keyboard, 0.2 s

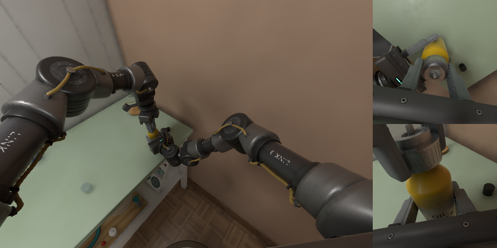R -174 635 511, -57 30 76, 80 0 60, 53. L -166 558 501, 0 100 0, 9 0 100, 41. Base. Camera 702, 0 73 68, 100 0 0

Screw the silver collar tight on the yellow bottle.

R> x10 L> a1 e23 x10
